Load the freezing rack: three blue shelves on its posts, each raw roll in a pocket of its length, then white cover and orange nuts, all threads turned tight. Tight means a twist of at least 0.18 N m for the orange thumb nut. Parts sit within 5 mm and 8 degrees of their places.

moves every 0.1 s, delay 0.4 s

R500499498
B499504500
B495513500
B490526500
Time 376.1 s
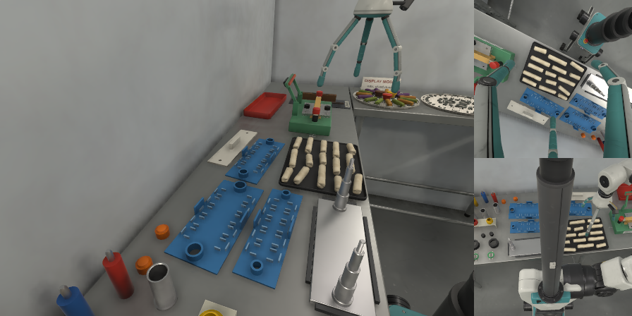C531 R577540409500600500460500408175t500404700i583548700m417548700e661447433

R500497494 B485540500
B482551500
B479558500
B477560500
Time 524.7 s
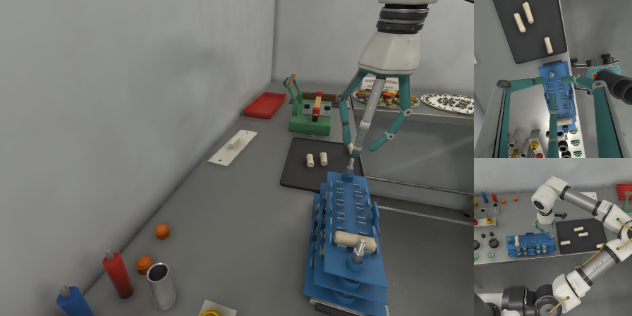C531 R560558355499600507551506414038t500475700i522513700m478513699e631484401

R511528527498476499500
R509532523498475499500
R507536518499475499500
R506539514499476499500e514516502
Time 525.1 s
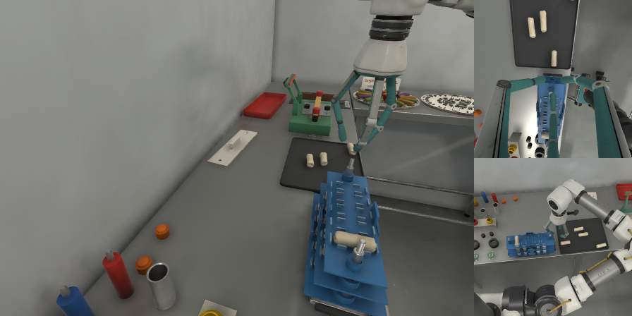C531 R564562368499600504573504432038t500475700i522513700m478513699e642492405

R504543510499480499500
R503545506499485500500
R502539503499491500500
R501528500
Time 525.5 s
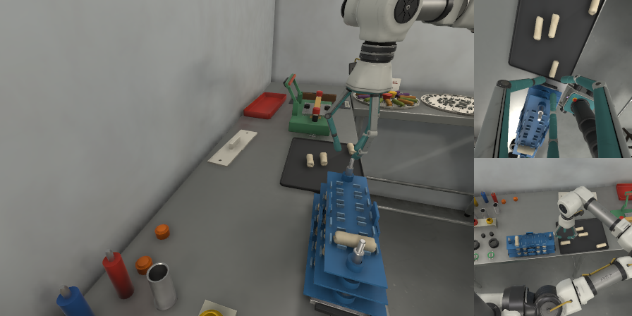C531 R567574376499600502589501455038t500475700i522513700m478513699e650500407

R501514499
hold
hold
hold
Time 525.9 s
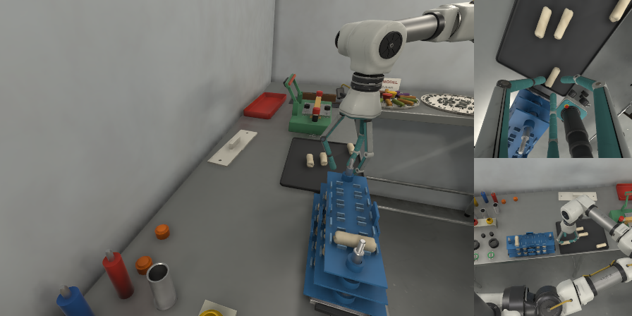C531 R568588378500600500596500471038t500475700i522513700m478513699e651505407

hold
hold
R501498498
R501497498
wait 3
R501502499500499500500
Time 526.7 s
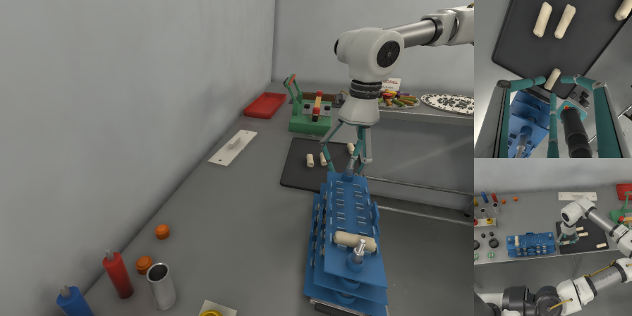C531 R568591378500600500596500471038t500475700i522513700m478513699e651506407

R502507500
R502514500
R502519500500499500500
R501519499
R501515499t500503500i497498500m502498500
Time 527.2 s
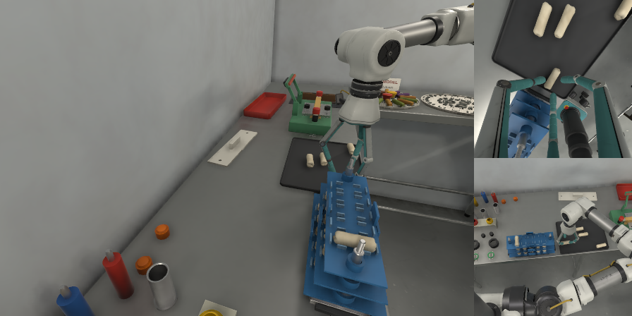C531 R568590378500600500596500471038t500475700i522513700m478513699e651506407

R500509499t500505500i495497500m504497500
R500505499t500505500
Rt500505500i495497500m504498500
Rt500501500i499499500m501499500
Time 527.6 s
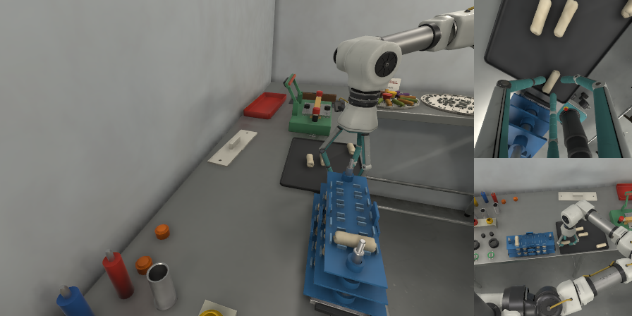C531 R569596378500600500596500472038t500475700i522513700m478513699e651507408

Rt500505498i494496498m506496498
R501498498m505496498
R501493498t500506498i494495498m505496498
R501485498501499500500i496496499
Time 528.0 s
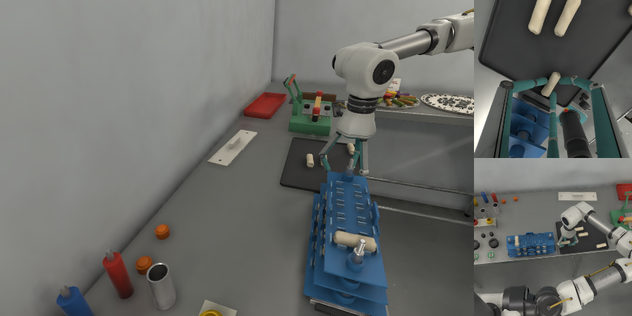C531 R569599378500600500596500472029t500480700i517511700m482511699e651508408

R500472499501498500500i497496499e504492499
R500462498500495500500i498496499
R500458497500489500500
R500460496500483500500t500505499m502496500
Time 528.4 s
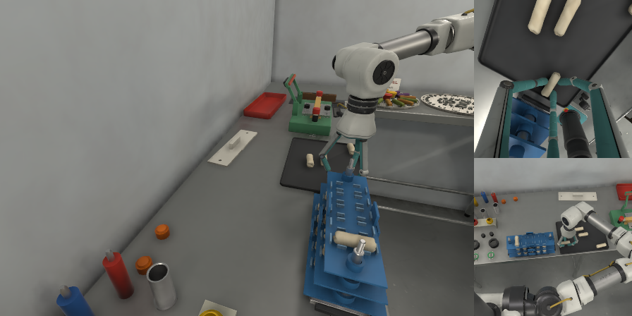C531 R569599378500600500596500472024t500481699i514510699m485510699e651508408

R499464496500478499500
R498466495500476499500
R498467494500475500500
R498468493500476500500
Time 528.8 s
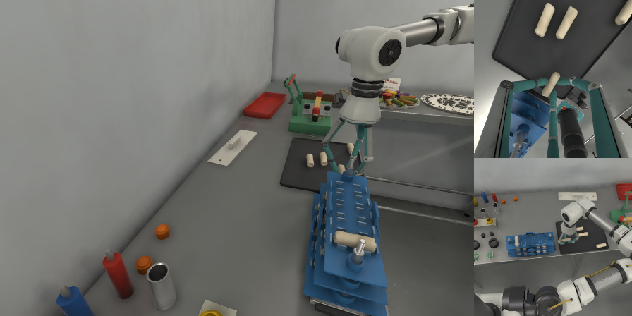C531 R569588378500600500597500477022t500481699i514509699m485509698e652505407

R498469492500476500500e497490498
R497470490500476500500e496488498
R495471487500476500500
R494471485500476500500
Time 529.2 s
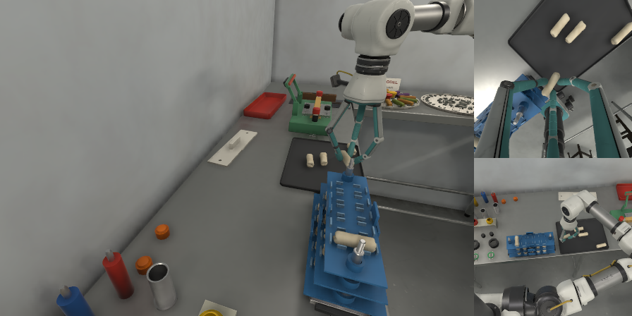C531 R568577377500600500600500504022t500481699i514509699m485509699e651503407

R494474482500476500500
R492477479500476500500i499495499m501496499
R491482476500476500500
R490485473500476500500
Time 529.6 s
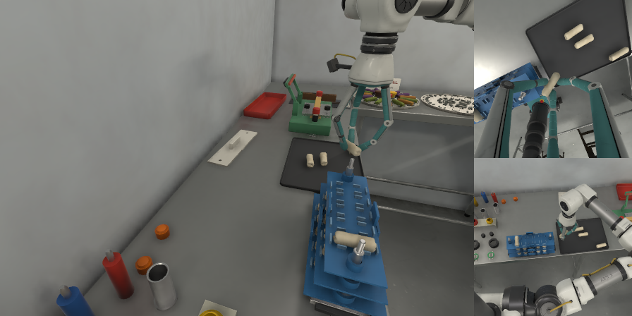C531 R567567374500600500595500531022t500482699i514509699m485509699e650499406

R489491472500476500500
R489495471500476500500
R489500470500476500500e478492496
R489504471500476500500e479492496
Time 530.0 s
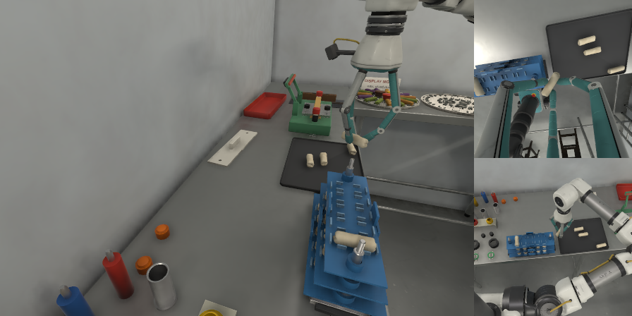C531 R565559368500600500583500556022t500481699i514508699m485508699e644495406

R490509473500476500500
R491515475500476500500
R493525480500479500500
R494532485499483501500
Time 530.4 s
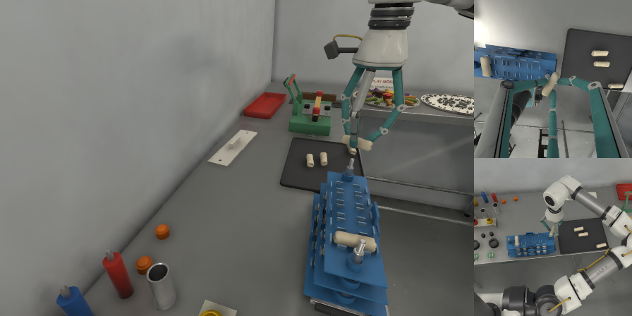C531 R561558359500600500564500577022t500481699i515508699m485508699e636491404

R497531491499489501500
R499524495
R501513498
hold
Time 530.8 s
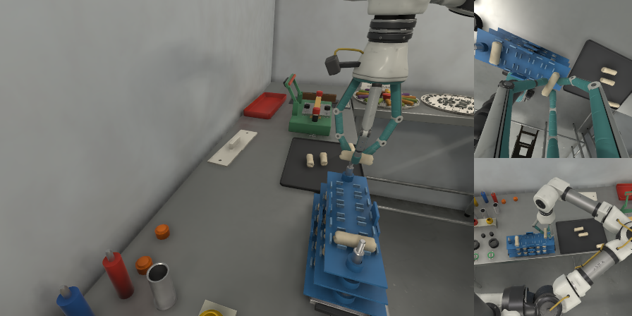C531 R558562351500600500541499591022t500481699i515508699m485508699e629490403

R501501499
hold
hold
hold
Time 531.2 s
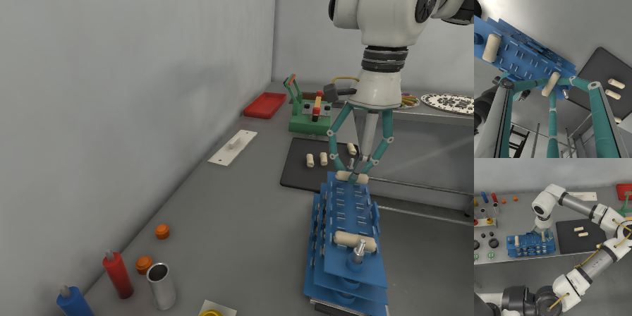C531 R557571349500600500531501595022t500481699i515508699m485508699e627494403

R500502498501500500500
R499505498501499500500
R499508498
R500509499t500504499i499498499m501498499
R500507499t500501500i500499500m500499500
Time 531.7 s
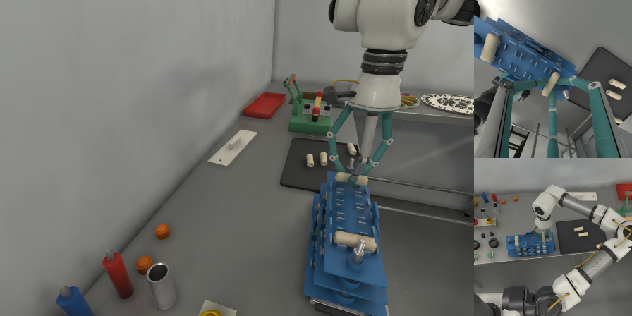C531 R557572349500600500532501595022t500481699i515508699m485508699e627494404

R501505499t500499500i501500500m499500500
Rt500499500i501500500m499501500
R501500499t500498500i502501500m498501500
R501495499i503501500m497501500e503496499
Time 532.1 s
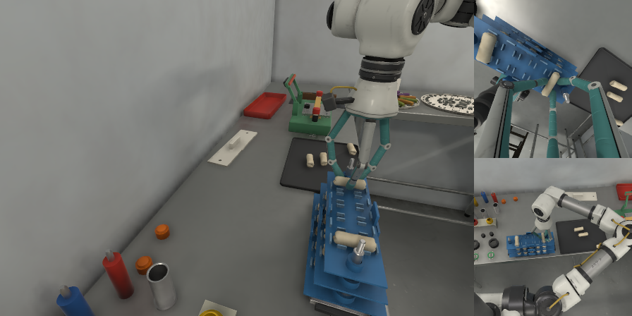C531 R557575349500600500531500595022t500481699i515508699m485508699e626495404

R501488499t500496500i507504501m493503501
R500474501500502500500t500496500i507504501m493504501
R500463504500504500500t500498500i504503501m496503501
R501461512500510500500
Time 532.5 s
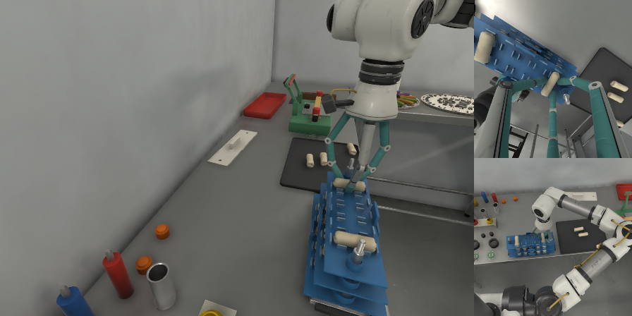C531 R557576349500600500531500595025t500478700i515508698m485509698e626495404

R501468520500516500500
R501480527500521499500
R501490531500523500500
R501499533500523500500
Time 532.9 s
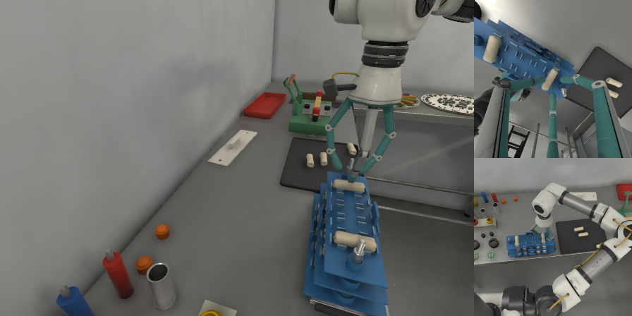C531 R557568350500600500533500594038t500475700i522513700m478513699e627492403

R501504533501523500500e519507504
R502508533501524500500e517507503
R501510532501524500500
R501511532500524500500
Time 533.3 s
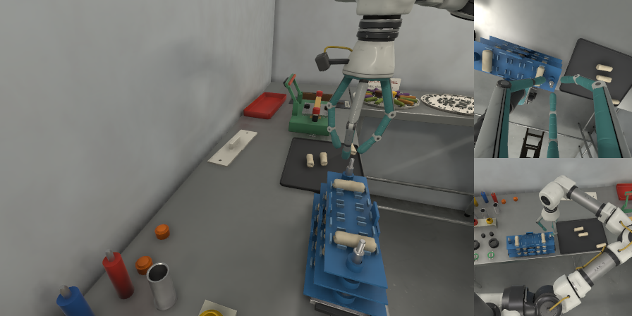C531 R556561359500600500554500584038t500475700i522513700m478513700e632492404

R501513531500523500500
R501514531501523500500
R501515530501523500500
R501515529501524500500
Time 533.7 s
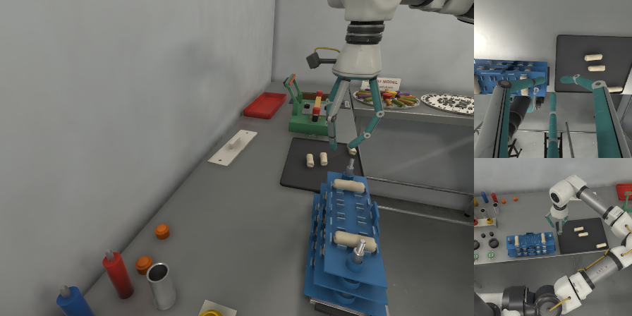C531 R557564371500600500575500566038t500475700i522513700m478513700e638494405

R501515529500524500500
R501516529501524500500
R501516529501523500500e506506501
R501517529501523500500e506505501
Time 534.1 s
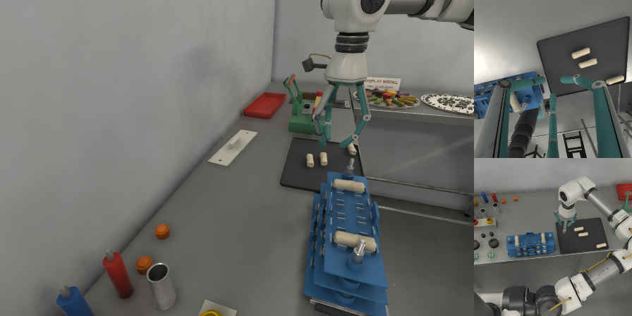C531 R556569381500600500590500544038t500475700i522513700m478513700e641497406

R501517529500523500500
R501517528500524501500
R501519528501523500500
R501522529501520501500
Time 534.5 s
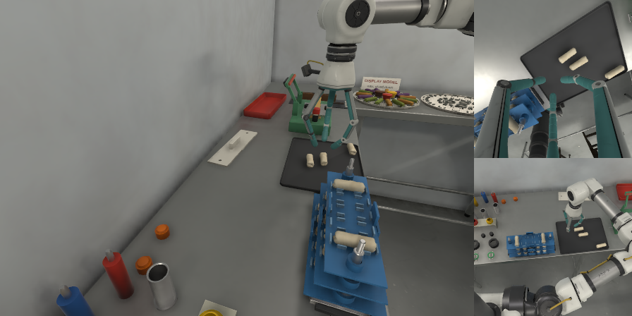C531 R556575392501600500598499518038t500475700i522513700m478513700e644500407

R501524529501516500500
R501524521
R501519512
R501511503
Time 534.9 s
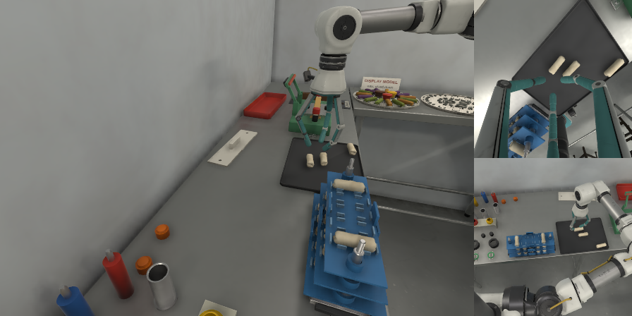C531 R556581401500600500600500491038t500475700i522513700m478513700e645502407

R500504499
hold
hold
hold
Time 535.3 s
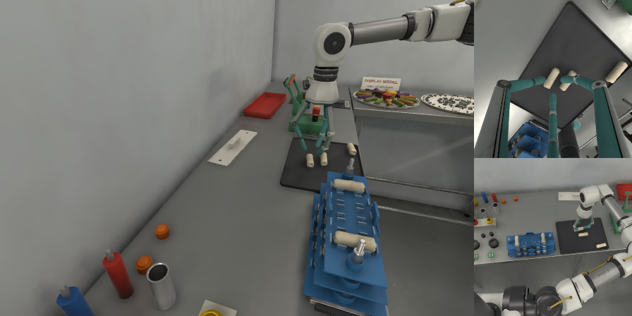C531 R556589409501600500598500480038t500475700i522513700m478513700e645505407

R501506498
R502514498
R502521498
R501522499t500503500i497498500m503498500
R501517499t500505500i495497500m505497500
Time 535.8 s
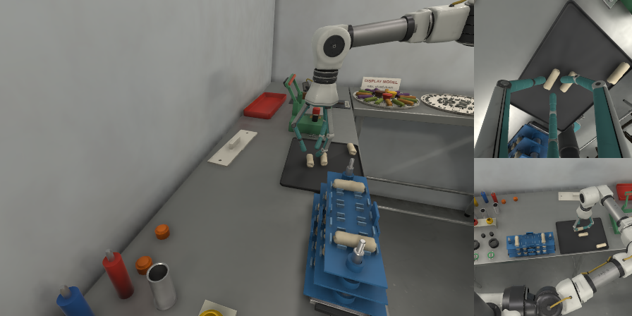C531 R556590409500600500598500480038t500475700i522513700m478513700e645505408

Rt500505500i495497500
R501503499t500505500i495497500m505497500
Rt500503499i496497499m504498499
Rt500505498i495496498m505496498
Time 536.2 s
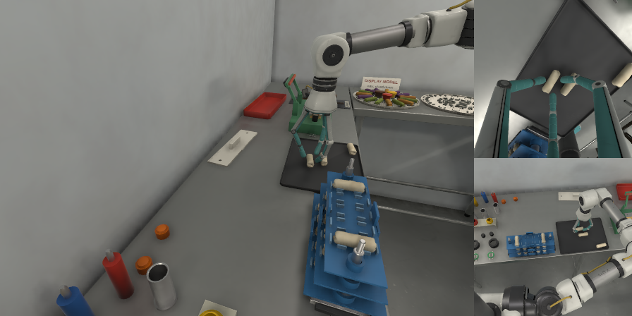C531 R557596408501600500598500480037t500476700i521512700m478512700e644507408

R500499498t500507498i494495498m506495498
R500494498i495496498
R500486498m503496499e501496500
R500471497500498500500e503492499
